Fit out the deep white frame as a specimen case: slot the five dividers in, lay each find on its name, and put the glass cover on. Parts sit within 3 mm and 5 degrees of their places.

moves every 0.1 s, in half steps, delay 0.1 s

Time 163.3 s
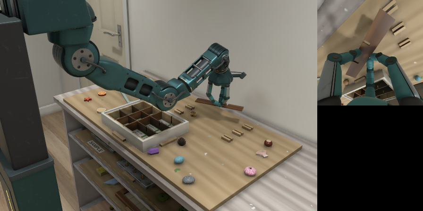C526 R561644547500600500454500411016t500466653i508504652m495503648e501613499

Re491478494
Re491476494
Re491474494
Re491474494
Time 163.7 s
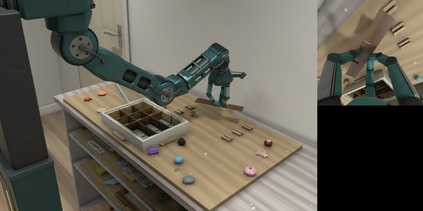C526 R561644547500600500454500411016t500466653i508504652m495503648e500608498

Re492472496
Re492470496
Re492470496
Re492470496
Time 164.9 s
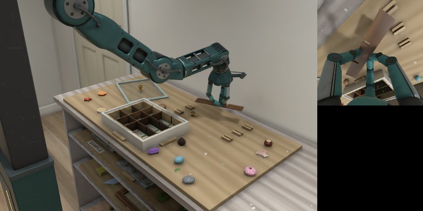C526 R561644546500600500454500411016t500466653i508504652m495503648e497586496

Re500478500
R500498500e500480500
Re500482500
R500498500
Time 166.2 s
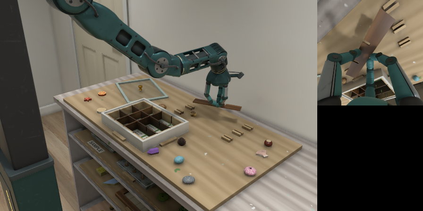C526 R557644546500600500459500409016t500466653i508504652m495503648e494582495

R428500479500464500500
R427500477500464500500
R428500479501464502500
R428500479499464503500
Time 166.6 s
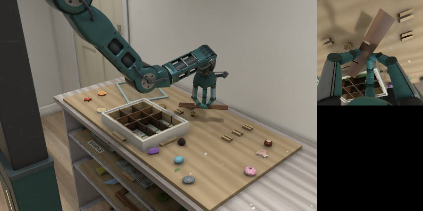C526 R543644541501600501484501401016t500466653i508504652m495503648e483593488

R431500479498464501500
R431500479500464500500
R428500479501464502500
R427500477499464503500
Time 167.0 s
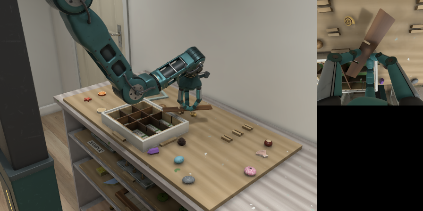C526 R527644536501600501511501401016t500466653i508504652m495503648e474599483

R429500478498464501500
R429500478500464500500
R428500479501464502500
R429500481499466503500
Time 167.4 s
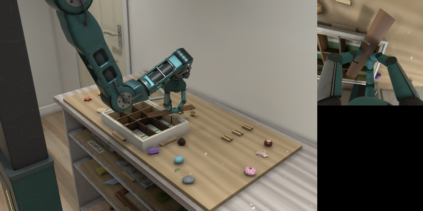C526 R511644532501600502538501408016t500466653i508504652m495503648e465604478

R434504482498468501500
R442510482500470500500
R463518489501480502500
R485524496
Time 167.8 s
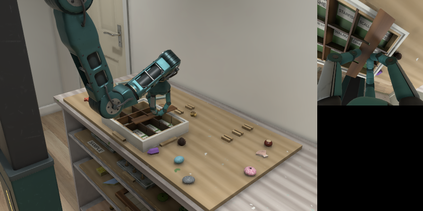C526 R496645527501600502560501420016t500466653i508504652m495503648e456606474

R497516499498498501500
hold
R500500500
hold
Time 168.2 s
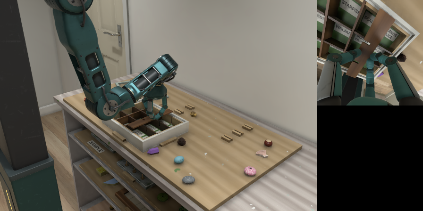C526 R494648527500600501563501423016t500466653i508504652m495503648e455607473

hold
hold
R502510499501502502500
R503518501
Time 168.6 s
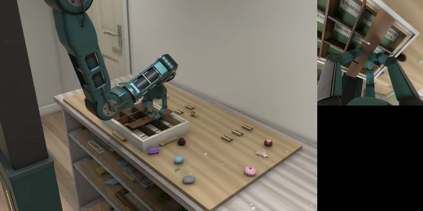C526 R494648527500600501563501422016t500466653i508504652m495503648e455607473

R500520500
R500516500
R500512500
R500508500
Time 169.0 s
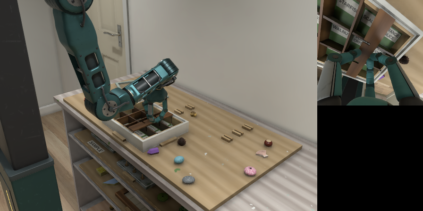C526 R494652527499600502562502422016t500466653i508504652m495503648e454607472

hold
R500502500
hold
hold
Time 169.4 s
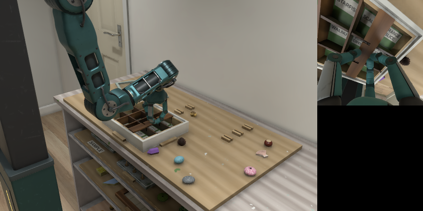C526 R494653527499600502563502422016t500466653i508504652m495503648e454607472

Rm502499499
Rt500507498i498499497m495503502
Rt500500499i514508500m481511504
Rt500495500i524514500m472516504
Rt500493501i526515501m474515503
Ri517510500
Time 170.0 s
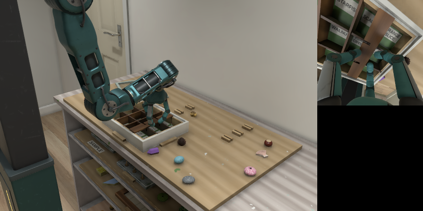C526 R494653527499600502563502422044t500464652i523513652m476514652e454607472

Rt500498500m494504500
Ri502501500
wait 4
R500498500
hold
R500496500
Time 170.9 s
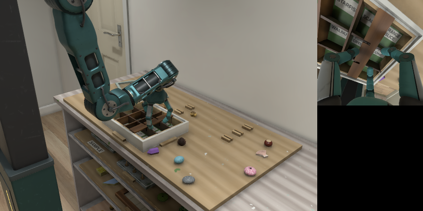C526 R494653527499600502562502422063t500461652i534520653m465520652e454607472

R500494500
R500492500
R500490500
R500486500
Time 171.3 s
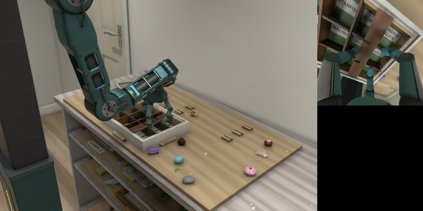C526 R494652527499600502562502422063t500461652i534520653m465520652e454607472

R500476500499504503500
R498470501501508504500
R498478504503518508500
R498490504504528509500
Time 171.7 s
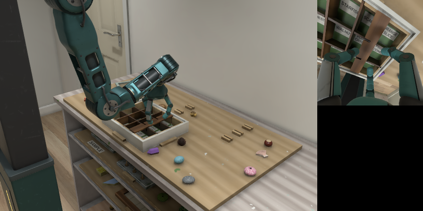C526 R494647527498600502560503420063t500461652i534520653m465520652e455607473

R495500503503532512500
R495502503503532512500
R496502505503532512500
R496502505505532511500
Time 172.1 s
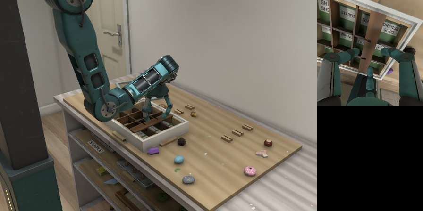C526 R493646528490599506540510409063t500461652i534520653m465520652e454607471

R495504503504532509500
R497504502504532509500
R498502504505532511500
R495502503503532512500
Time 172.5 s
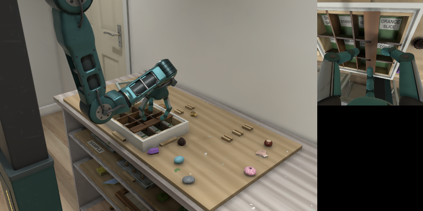C526 R492647529484598512516515402063t500461652i534520653m465520652e451608468

R495504503503532512500
R495504503505532511500
R495502503505534511500
R496502505502532511500
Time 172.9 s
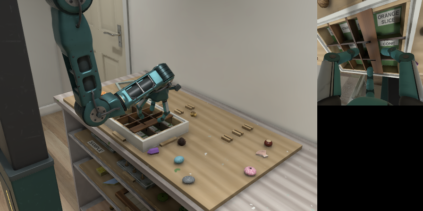C526 R491647530479596520490518402063t500461652i534520653m465520652e447608466

R495504503502530511500
R495502503504526509500
R497502502503518505500
R499502503502510503500
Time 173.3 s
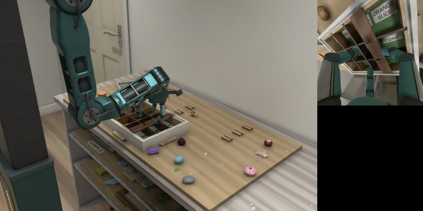C526 R490648531477593528466519408063t500461652i534520653m465520652e443608463

R498500501499506503500
R500500500
hold
hold
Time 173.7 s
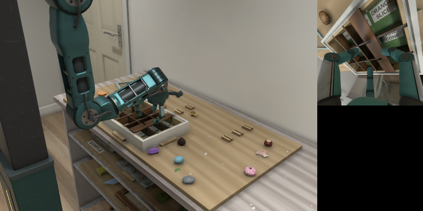C526 R490648531477593529461519410063t500461652i534520653m465520652e442608462

hold
R502506499502496499500
R503512498502492499500
R503518498500494500500
R502520499
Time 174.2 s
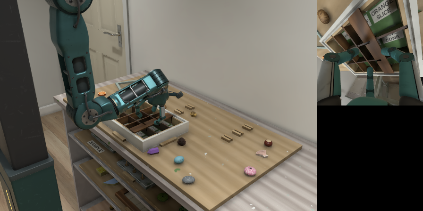C526 R490649531476593529464519409063t500461652i534520653m465520652e442608463

R502520499500498500500
R500522500
R500520500
R500514500
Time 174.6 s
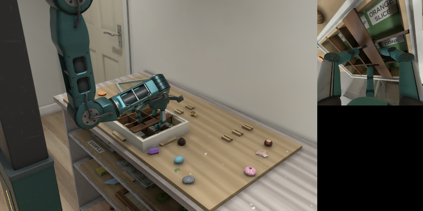C526 R490654531475593529465519408063t500461652i534520653m465520652e443608463

R500508500
hold
hold
hold
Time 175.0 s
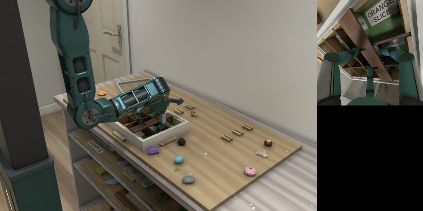C526 R490656531475593529465519408063t500461652i534520653m465520652e442608463

R498500501499500498500t500506500i495497500m505497500
R498498501t500511500i490494500m509495500
Rt500508500i493496500m504498500
R499500503499500498500t500500499i498499499m503498499
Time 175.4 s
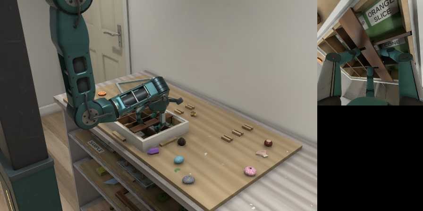C526 R490656531476593528465519408055t500465653i530518653m467519653e442608463

R499500503496500498500t500499499i499499498m505497498
R499500503494502494500t500499499
R501498504492502491500
R498498504488500489500t500505499i495497499m507496498
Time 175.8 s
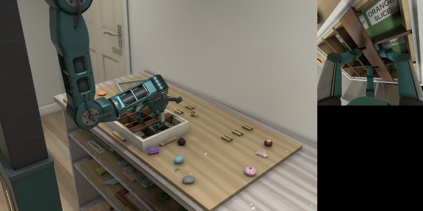C526 R490655531478594526465517408048t500467652i526515651m470517652e442608463

R495498503485500488500t500506499i494497499m507496499
R495496503487500487500t500506498i493496498m507496498
R497498502492500491500t500507498i493496498m507496498
Rt500506499i494497498m506496498
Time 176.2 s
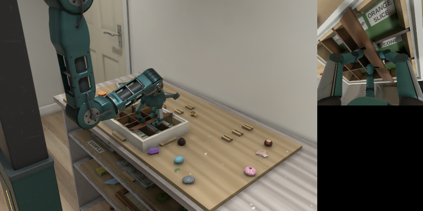C526 R489655532487598517466511407035t500473650i521512650m478513650e442608463

hold
Rt500503500i496498499m504498499
Rt500503500i497498500m503498500
R499498503494500494500t500500501i500500501m500500501
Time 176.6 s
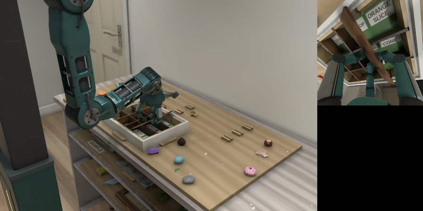C526 R489655532488598515466510406023t500479649i516509648m483510648e442608462

R498496504488500489500t500498502i503502503m497502503
R496496505485500488500t500499501i502501502m498501502
R496498505486500490500t500501501i500500501m500500501
R496496505489500491500t500503499i497498499m503498499
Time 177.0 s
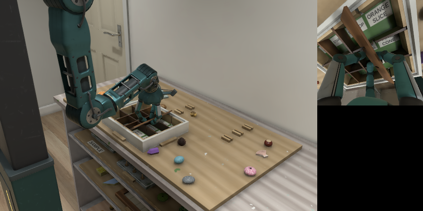C526 R489654532494600508467505406025t500478651i517510651m482510650e442608463

R496496505493500493500t500501502i499500502m501500502
R496498505495500496500t500502501
R496498505496500498500i499500502m501500502
R496498505i499500500
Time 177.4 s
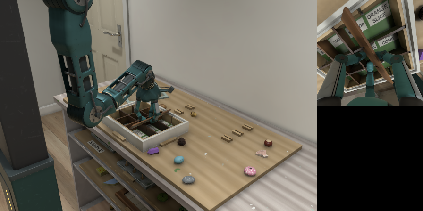C526 R488654533499600501467501406022t500480652i516510652m483510652e443608464

R496498505t500503499i495497498m504497498
R497500502t500501501i498499500m502499500
Rt500501500i498499499m502499499
Rt500503499i495497498m506497498
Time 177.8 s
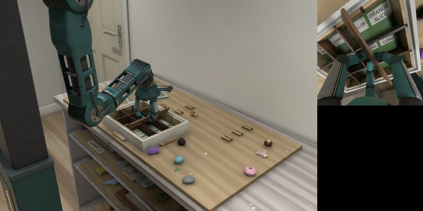C526 R488654534500600500467500406016t500483652i514508652m486508652e443608465

Rt500508496i490494495m510494495
Rt500499501i501501501m499501501
R502500499499500498500t500501500i499500500m500500499
R504500495495500496500t500503499i495497497m503498498
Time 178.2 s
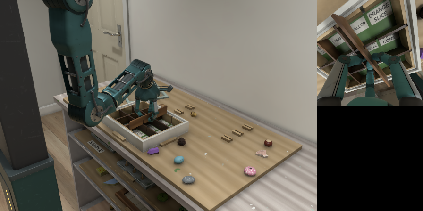C526 R487654534500600500467500406008t500487651i511506651m490506650e443608465

R508500490493502493500t500504498
R513500484487502487500i495497498m504498499
R515502480483502482500i496498498
R517502479483502482500t500501500m502499500
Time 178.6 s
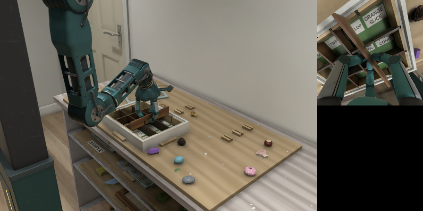C526 R489654532506600494466496406007t500488650i511506651m491505650e443608465

R516504477482502483500i497498499m501500500
R515504480480502482500t500499500i498499499m499500500
R515504480480502482500t500498501i499499500
R514506481484502484500t500496502i502501501m495503502
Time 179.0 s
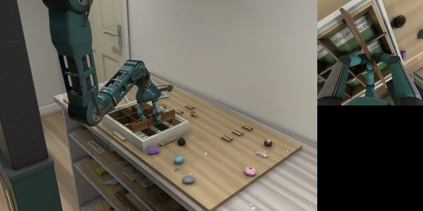C526 R493654527519596480463488408008t500488650i512507651m491505650e443608465

R512506485487500487500i502501501m494503503
R509504489489500491500
R506502491493500493500m496502502
Rm497502502
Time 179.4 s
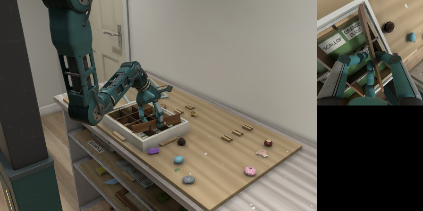C526 R496655523528591470461482410015t500485652i515509653m487508652e443608466

hold
hold
Ri498499499
hold
hold
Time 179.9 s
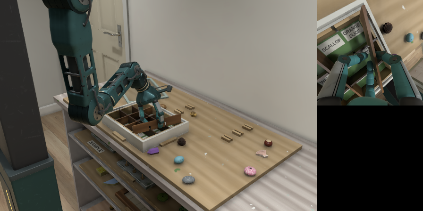C526 R496655523529591469461482410017t500484652i515509653m485509653e443608466

Ri498499499m499500500
R502500499501500502500t500496500i501501499m496502500
R502500499502502503500t500493500i504502499m493504500
R501498497505504504500t500494500i505503499m493504500
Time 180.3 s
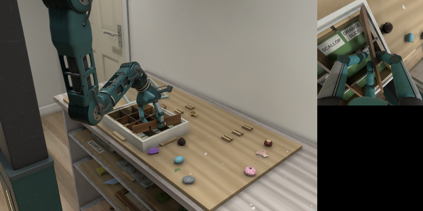C526 R496655523528591470461482410019t500482652i515509652m484509653e443608466

R499494498508504504500i504502500m494504500
R499492498512506507500
R501492497516508509500m498501500
R502490499517510510500m502499500
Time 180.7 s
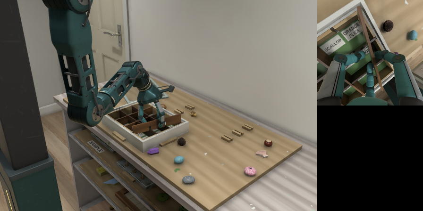C526 R496654522523594475457487410031t500478652i519511652m477513653e443608465

R502488499519512511500m503498500
R502488499521512513500
R501488497521510513500
R501490497519510511500
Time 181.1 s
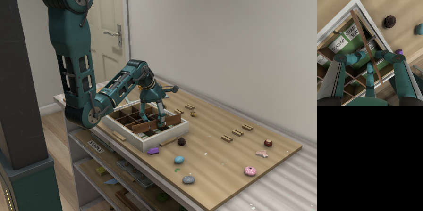C526 R496652522513598488451496413029t500478652i519511652m480512653e442608463

R501494497517512510500
R501496497514510510500
R502498499508504504500
R500500500
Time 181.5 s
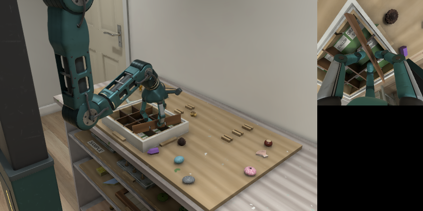C526 R496650522505600499445502417029t500478652i519511652m480511653e440608461

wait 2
Rt500501500m501499500
Rt500505500i497498501m505497500
hold
Rt500505500i496498500m505497500
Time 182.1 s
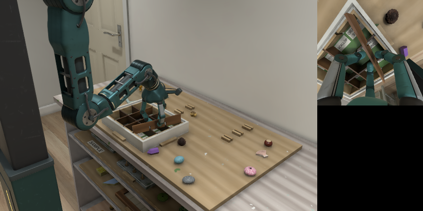C526 R496650522505600500445503417027t500479652i519511652m481511653e440608460

Rt500505500i495497500m505497500
Rt500505500i495497500m505497500
Rt500505500i495497500m505497500
Rt500505500i495497500m505497500
